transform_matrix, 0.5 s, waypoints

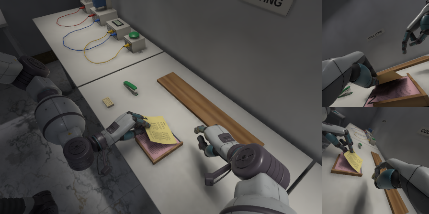R 680 -276 881, 8 16 -98, 49 86 18, 0, tips 44 96 117, 40 136 150, 8 50 80. L 578 -46 849, 73 -2 -68, -67 -21 -71, 0, tips 20 -51 154, 25 -69 156, 9 -55 83. Base. Camera 366 -424 1453, 41 53 -75, 79 -61 0
right matrix: -0.870 0.485 0.084 0.680 0.492 0.856 0.157 -0.276 0.004 0.178 -0.984 0.881; gripper: 0.000; thumb: 0.044 0.096 0.117; index: 0.040 0.136 0.150; middle: 0.008 0.050 0.080
left matrix: 0.125 -0.670 0.732 0.578 -0.978 -0.206 -0.021 -0.046 0.165 -0.714 -0.681 0.849; gripper: 0.000; thumb: 0.020 -0.051 0.154; index: 0.025 -0.069 0.156; middle: 0.009 -0.055 0.083
base: 0.000 0.000 0.000

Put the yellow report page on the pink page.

right matrix: -0.868 0.488 0.095 0.680 0.497 0.854 0.154 -0.276 -0.006 0.181 -0.984 0.882; middle: 0.008 0.049 0.081
left matrix: 0.139 -0.730 0.669 0.570 -0.979 -0.205 -0.021 -0.046 0.152 -0.652 -0.743 0.831; thumb: 0.021 -0.061 0.151; index: 0.026 -0.058 0.153; middle: 0.009 -0.055 0.082
base: 0.001 0.000 0.000
